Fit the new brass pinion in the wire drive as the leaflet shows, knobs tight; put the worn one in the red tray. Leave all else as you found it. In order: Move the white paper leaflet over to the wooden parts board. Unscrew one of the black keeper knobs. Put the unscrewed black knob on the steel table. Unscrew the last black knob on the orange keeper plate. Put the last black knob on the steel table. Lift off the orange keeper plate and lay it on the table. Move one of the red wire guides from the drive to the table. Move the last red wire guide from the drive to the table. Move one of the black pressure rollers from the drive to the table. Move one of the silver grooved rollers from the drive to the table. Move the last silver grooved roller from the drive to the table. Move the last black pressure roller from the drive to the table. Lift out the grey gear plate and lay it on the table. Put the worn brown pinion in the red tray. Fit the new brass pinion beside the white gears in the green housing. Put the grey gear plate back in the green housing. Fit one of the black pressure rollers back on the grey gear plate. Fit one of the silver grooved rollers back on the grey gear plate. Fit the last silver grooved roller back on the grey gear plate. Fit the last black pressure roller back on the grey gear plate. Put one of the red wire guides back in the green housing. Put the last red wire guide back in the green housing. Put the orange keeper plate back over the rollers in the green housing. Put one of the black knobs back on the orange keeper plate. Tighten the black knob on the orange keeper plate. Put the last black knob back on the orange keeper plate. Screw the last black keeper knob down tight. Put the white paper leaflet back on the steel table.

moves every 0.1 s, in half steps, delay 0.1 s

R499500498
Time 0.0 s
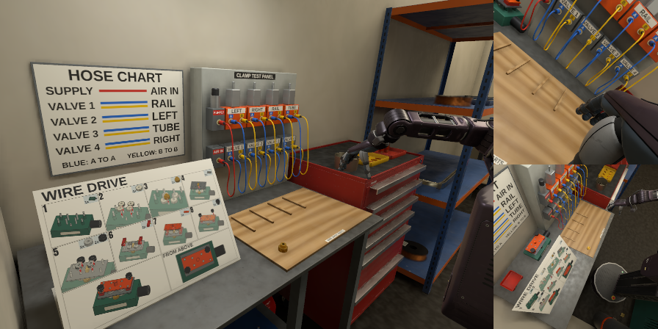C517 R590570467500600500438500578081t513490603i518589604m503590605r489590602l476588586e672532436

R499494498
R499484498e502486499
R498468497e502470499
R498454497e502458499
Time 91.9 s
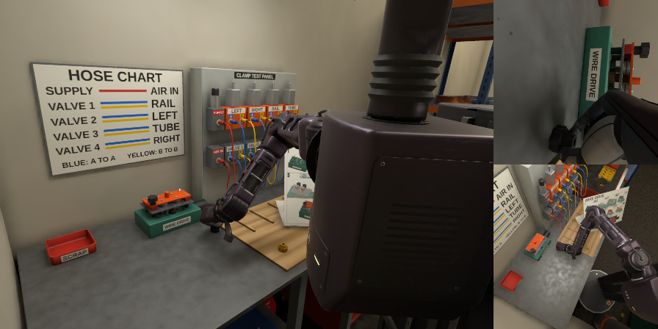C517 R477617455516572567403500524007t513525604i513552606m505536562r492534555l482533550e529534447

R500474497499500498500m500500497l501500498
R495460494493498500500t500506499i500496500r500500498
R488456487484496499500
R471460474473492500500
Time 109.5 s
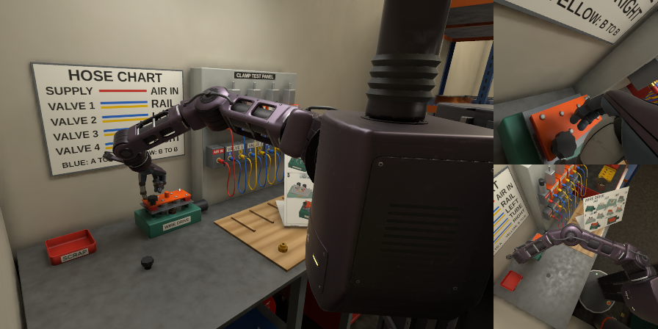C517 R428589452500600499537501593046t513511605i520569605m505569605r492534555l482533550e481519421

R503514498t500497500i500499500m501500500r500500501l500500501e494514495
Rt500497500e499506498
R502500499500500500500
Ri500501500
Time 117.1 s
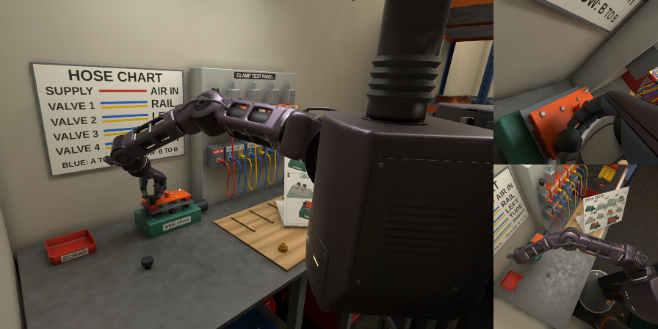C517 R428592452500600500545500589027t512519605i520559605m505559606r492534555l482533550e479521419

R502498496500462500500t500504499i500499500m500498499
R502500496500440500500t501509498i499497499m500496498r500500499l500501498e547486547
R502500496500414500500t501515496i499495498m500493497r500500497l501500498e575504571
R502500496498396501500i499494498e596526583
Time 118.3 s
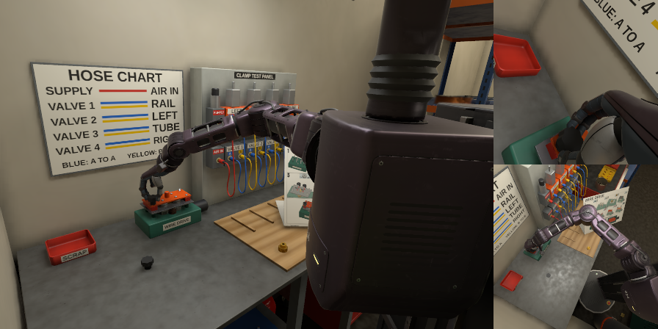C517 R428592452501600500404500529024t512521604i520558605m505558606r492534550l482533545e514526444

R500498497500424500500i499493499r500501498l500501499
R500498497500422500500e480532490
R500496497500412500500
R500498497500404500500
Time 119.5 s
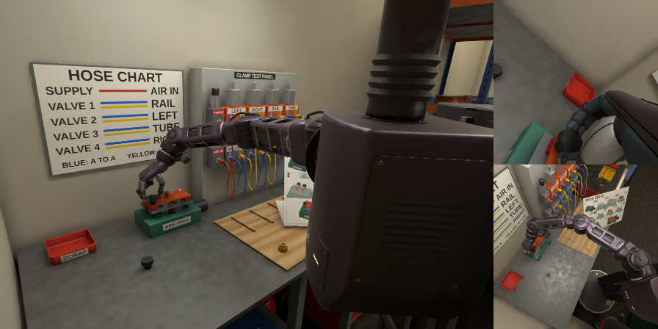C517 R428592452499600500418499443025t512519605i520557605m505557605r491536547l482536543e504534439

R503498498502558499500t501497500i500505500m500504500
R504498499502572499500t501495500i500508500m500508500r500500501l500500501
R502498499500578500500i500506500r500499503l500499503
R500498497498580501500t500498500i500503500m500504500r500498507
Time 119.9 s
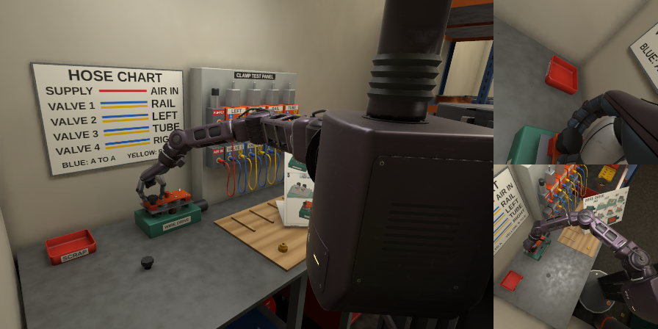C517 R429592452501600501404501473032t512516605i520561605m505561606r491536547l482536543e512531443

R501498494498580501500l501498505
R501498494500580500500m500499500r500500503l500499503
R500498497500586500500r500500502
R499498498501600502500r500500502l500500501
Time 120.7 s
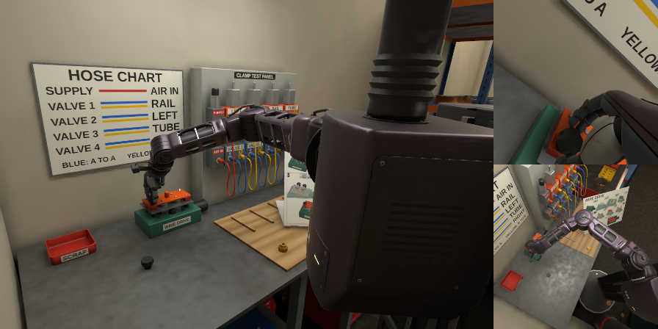C517 R428592452500600499444501583038t512514605i520564605m505564606r491534555l481534549e507529441

R502502496500602497500
R503500498500604497500
R504498499500608497500l500499501
R500488500503582500500e413466413
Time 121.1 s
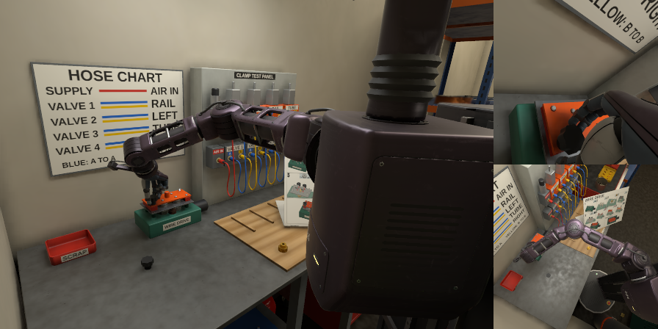C517 R429594452501600499522501598038t512514605i520564605m505564606r491534555l482534549e490526430

R496486498503542500500e454484445
hold
R503498498500502500500
hold
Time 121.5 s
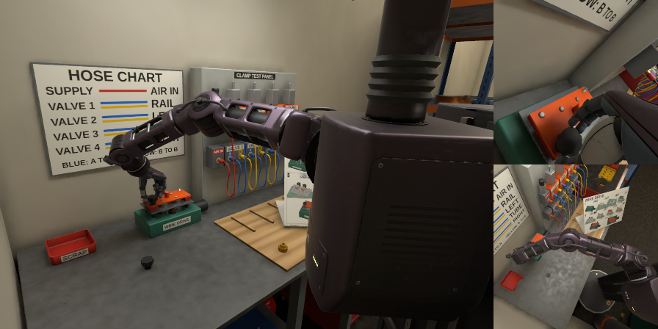C517 R428592452500600500548500588038t512514605i520564605m505564606r491534555l482533550e479521418

hold
R502498496500498500500t500505500i500495500m500494500
hold
R502498499500496500500t500505500i500495500m500494500
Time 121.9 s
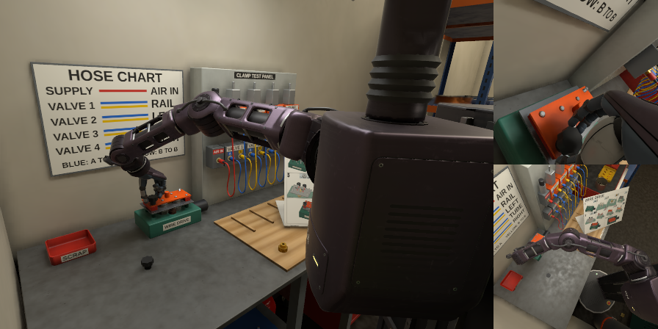C517 R428592452500600500547500588033t512516605i520562605m505562606r491534555l482533550e479521418

R502498499500494500500t500505500i500494500m500494500
R500498497500490500500t500505500i500495500m500499499
R502498496500480500500t500501500i500499500m500498499
R502498496500460500500t501506499i499498499m500496498l501500499
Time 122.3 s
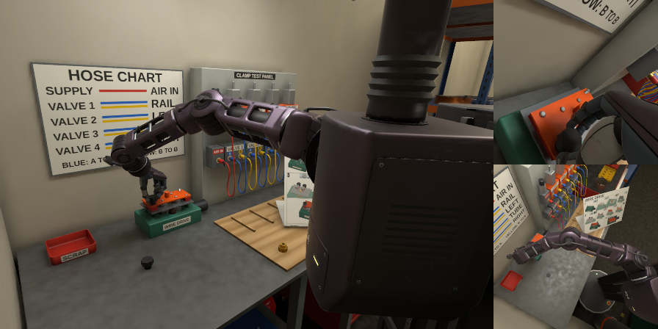C517 R428592452500600500543500590027t512519605i520558606m505559606r491534555l482533550e479520419

R503500498500440500500t501510497i499495498m500493497r500500498l501500498e550488550
R503500498500416500500m500493498e576506573
R500500497498398501500r500500497l501500498e596528583
R500498497498388501500t499511498i499493499l501500498e607536577
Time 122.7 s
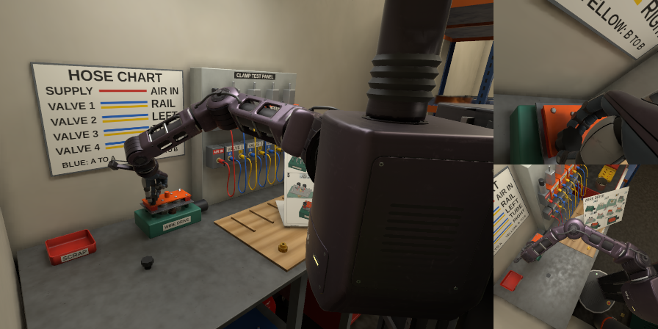C517 R428593452501600500499500600025t514520604i520558605m505558605r491534554l482533548e488518428

R500496497500384503500m500492498r500500498
R500498497500384503500t499513497r500500498l500500498
R502498496500386500500r500500498l500500498
R502498496500398500500r500500498
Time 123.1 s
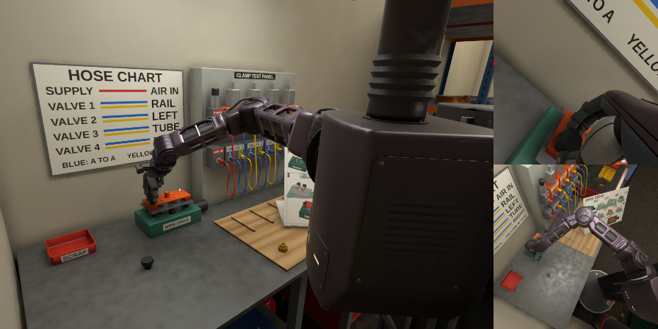C517 R428592452500600500435500576025t513520605i520558605m505557606r492533552l483533547e507524441

R502498496498412501500r500500498l500500498
R502498496498420501500
R502498496498422501500
R500498497500424500500r500501499l500501499
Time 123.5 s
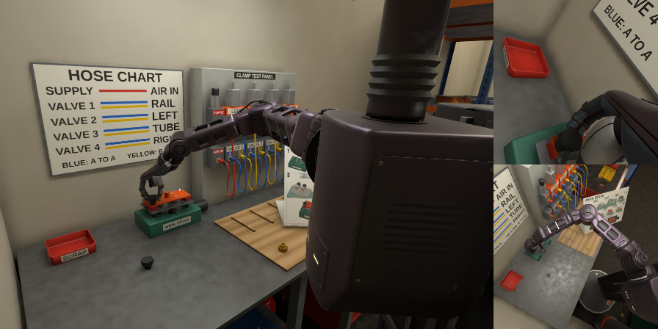C517 R428592452501600500401501516025t512520604i520558606m506558606r492533549l482533544e514525444

R500498497500420500500
R500498497500410500500e461550481
R500498497498406501500
R502498496500430503500r500501499l500501499
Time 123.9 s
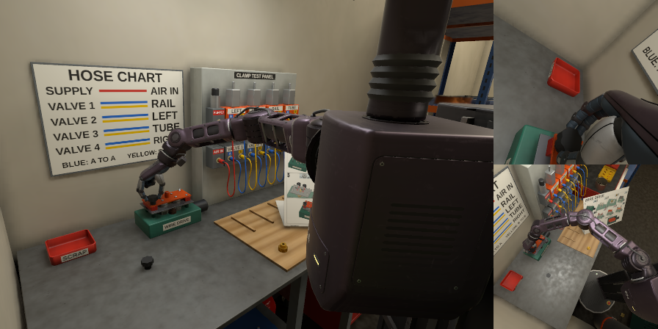C517 R428592452501600500408501461025t513520605i520558606m506557606r492534548l482534544e510531442

hold
hold
hold
R502498496500506500500t499511497i500495498m500495498r500501499
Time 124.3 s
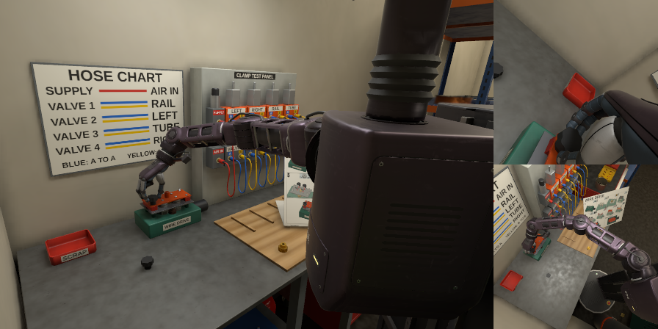C517 R428592452499600500419500441025t513520605i520558606m506557606r492535548l482535543e504535439

R502498496500514500500t500504499i500498499m500498499r500501500
R502498496500536500500t500499500i500501500m500501500r500499500
R503498498502556499500t501497500i500504500m500503500r500499501
R503498498502572499500t501496500i500506500m500505500
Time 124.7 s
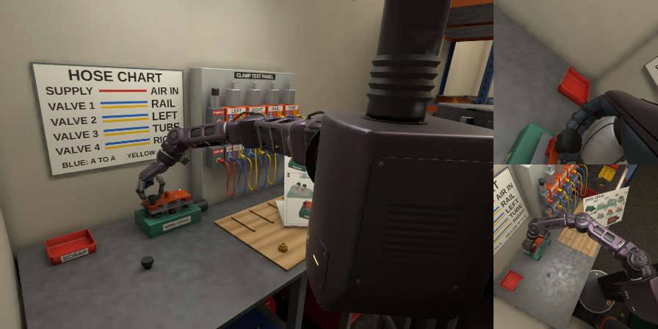C517 R428592452500600500411500455028t512518605i520558605m506558606r492535547l482535543e507534440

R503498498500578500500t501495500i500506500m500507500r500499502l500500502
R502498496498580501500t500497500m500505500r500499505l500499503
R501498494498582501500t500499500m500502500l501498505
R499498496498582501500l500499503
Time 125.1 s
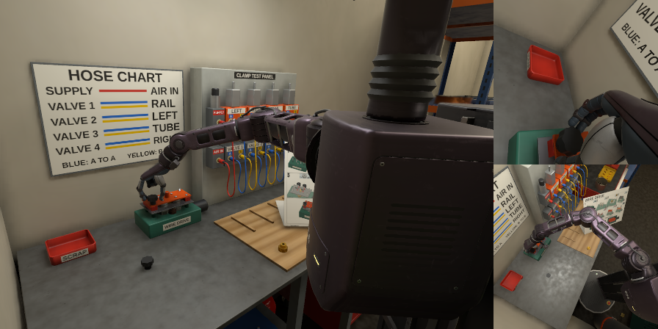C517 R429592452501600500400501499038t513514604i520564605m506564606r492534550l482534544e515530444

R499498498500586500500r500500502
R499498498501598502500r500500502l500500501
R499498498503610500500r500500503l501500503
R500498500503618500500
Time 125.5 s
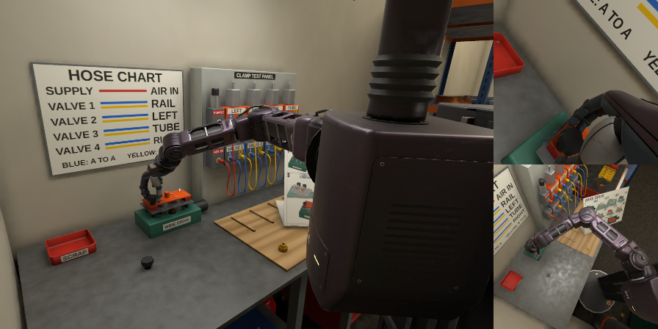C517 R428592452500600499422501563038t513514604i520564605m506564606r492533554l482533548e513529443

R499498498502618499500e419496461
R500500497502610499500
R502502496500604497500e407472445
R505504496500604497500
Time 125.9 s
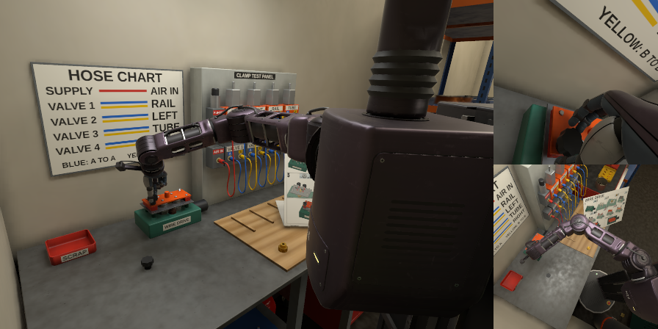C517 R428592452500600499487501599038t513514604i520564605m506564606r492534556l482533550e499529437

R504494502502608499500
R498486501503582500500e414468412
R496486498501542502500e453486447
hold
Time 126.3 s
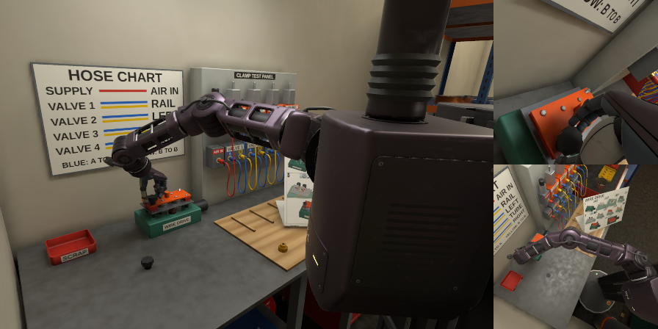C517 R428592452500600500546500589038t513514604i520564605m506564606r492534556l482533550e480522421

hold
hold
Rt500505500i500495500m500494500
R502500496500498500500
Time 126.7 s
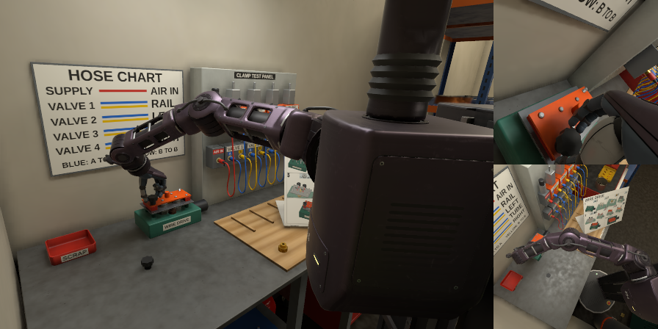C517 R428592452500600500548500588038t513514604i520564605m506564606r492534556l482533550e479521419

R502498496500496500500i500495500m500494500
R503498498500494500500t500504500i500495500
R502498499500488500500t500504500i500495500m500499499
R500498497500480500500i500499500
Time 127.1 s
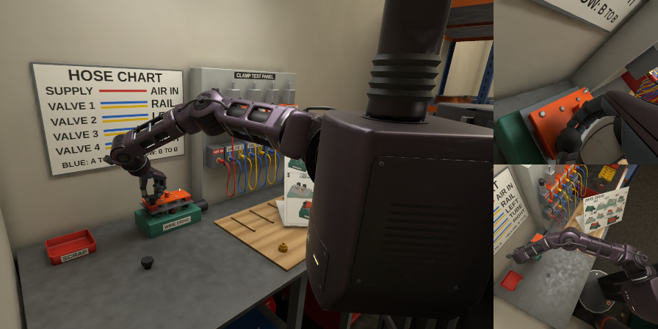C517 R428592452500600499545500589027t513519605i520559605m506559606r492534556l482533550e479521419

R502498496500462500500t500503499i499499499m500496499r500500499
R503500498500440500500t500508498i499496499m499493498r500500498l500500498e546488548
R503500498500414500500t500512497i499492498m499491498r500500497e576506573
R502500496498396501500e599526583
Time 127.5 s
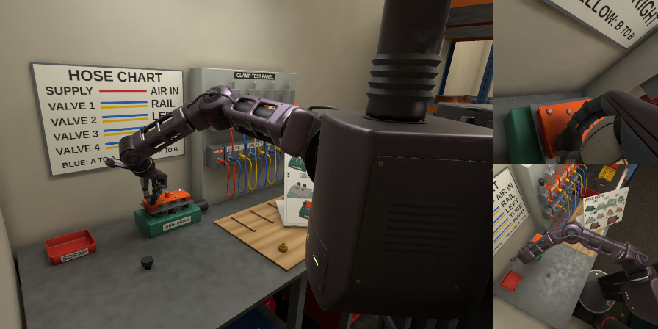C517 R428592452501600500516500599025t514521604i520559605m505558605r492534555l482533549e484518424

R502498496500388503500t499512497r500500497l500500498e604534577
R500496497500386503500
R502498496501386502500r500500498l500500498
R502498496500386500500r500500498l500500498e573522535
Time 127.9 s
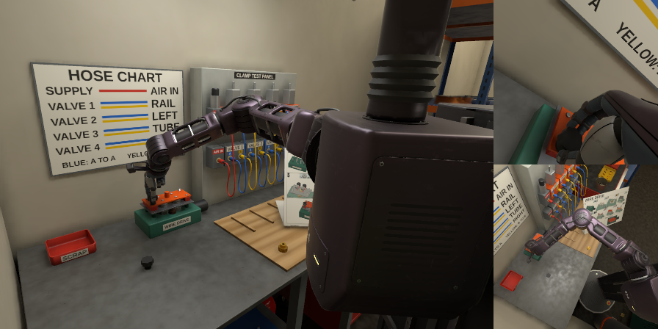C517 R428592452501600500444500583024t513521604i520558605m505558605r492533552l482533547e502522439

R502498496498398501500
R503498498498410501500r500500498l500501498
R502498499498418501500
R502498499500422500500
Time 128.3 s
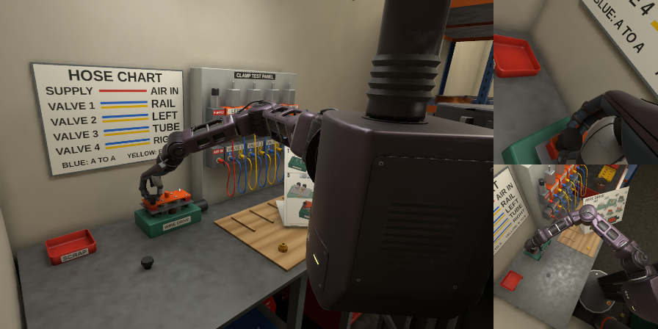C517 R428592452501600500404501529024t513521604i520558605m505558606r492533549l482534545e514525443

R502498499500424500500r499501499l500501498
R500498497501420502500e481534492
R499498498498412501500
R500498497498406501500
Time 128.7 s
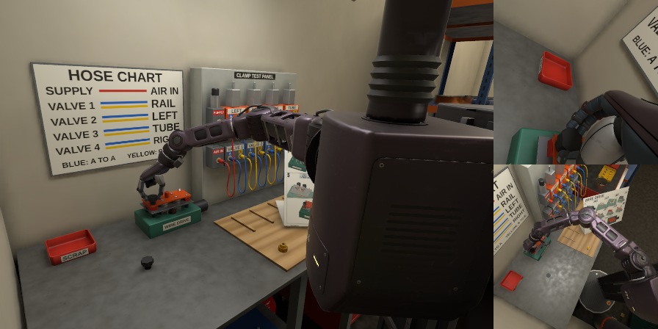C517 R428592452501600501403501476024t513521604i520558605m505557606r491534548l482535543e512529443

R500498497500432503500t499512497r500501499
R501498494500466503500
hold
hold
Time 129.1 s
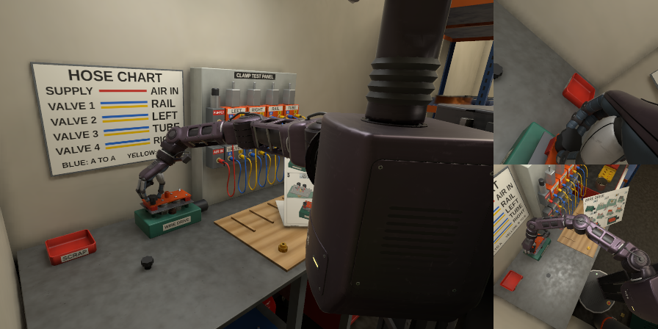C517 R428592452499600500419499441024t513520604i520557605m505557605r491535547l482535543e504534439

hold
hold
hold
Rt498513497m501494498r500501499
hold
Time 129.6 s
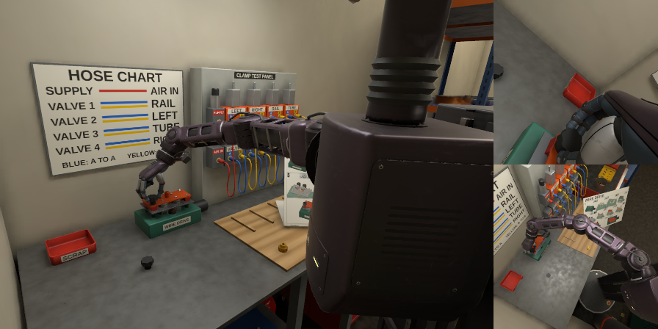C517 R428592452500600500419500441024t513520604i520557605m505557605r492535547l482535542e503534439

hold
R500498497500506500500t500508498i500497499m500497499
R500498497500514500500t501501500i499500500m499500500r500499500
R500498497500536500500t501498500i500502500m499502500
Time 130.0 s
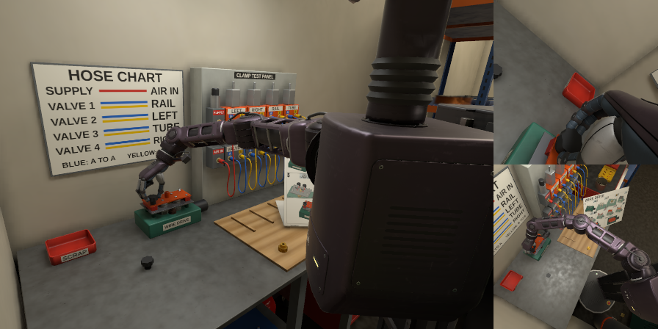C517 R428592452500600500418500443025t512519604i520557605m506557605r492536547l482535542e504534439

R500498497502558499500t501497500i500505500m499504500
R503498498502572499500t501495500i500507500m500507500r500500501l500500501
R503498498500576500500r500499503l500498504
R502498496498580501500t500498500r500499506l500499503
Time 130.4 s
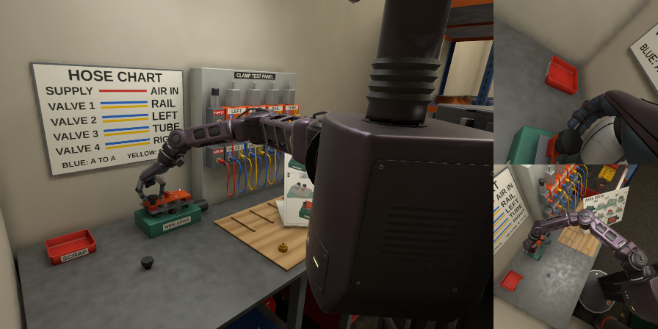C517 R428592452501600501402501479035t513515604i520562605m505562606r492535547l482535543e511531442

R501498494498580501500l501498505
R501498494501582502500t500501500
R500498497501586502500r500500502l501499503
R499498498501600502500r500500502
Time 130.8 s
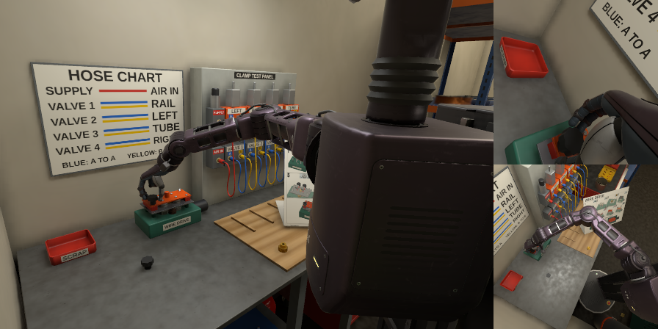C517 R429592452501600500406501533038t513514604i520564605m505565606r492534553l482533548e515528444

R497498500501610502500l500500501
R497498500501618502500r500500502l500500501
R500500500502618499500
R500500497500612497500l500500501e415492453
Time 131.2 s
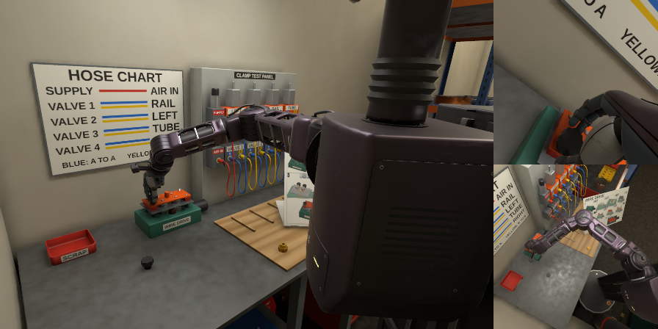C517 R428592452499600499453500588037t513515605i520564605m505565606r492534555l482533549e507529441

R502502496500606497500
R503500498500608497500
R504498499500608497500e390450395
R500488500503578500500
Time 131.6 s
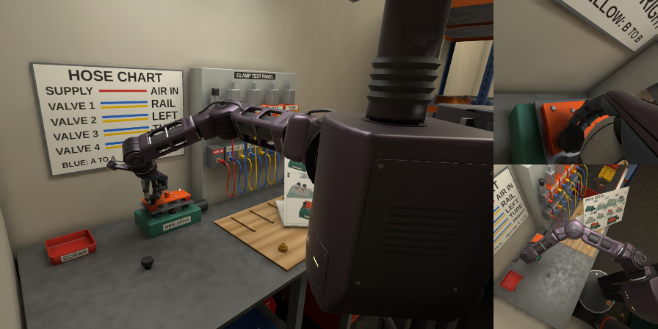C517 R429593452501600499515501599037t513515605i520564605m505565606r492534556l482533550e489525429

R496484498504538502500e462490456
Re489498486
hold
R500498497
